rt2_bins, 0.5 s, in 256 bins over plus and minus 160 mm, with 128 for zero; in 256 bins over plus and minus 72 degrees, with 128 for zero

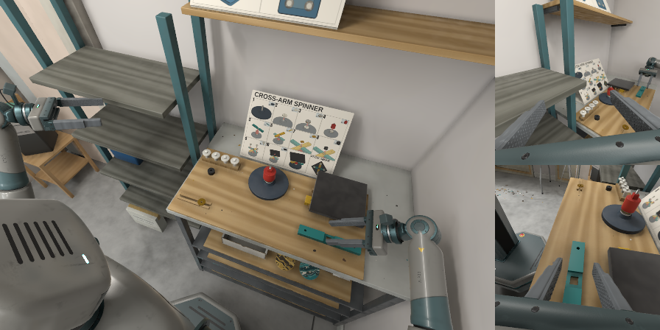R 564 -333 74, -10 75 -65, 99 14 1, 60. L 450 497 343, 74 -64 -20, -63 -76 13, 128. Camera 119 -234 851, 56 29 -77, 48 -88 2

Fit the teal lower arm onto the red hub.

0 125 144 114 128 128 128 135 128 128 128 128 128 128 0
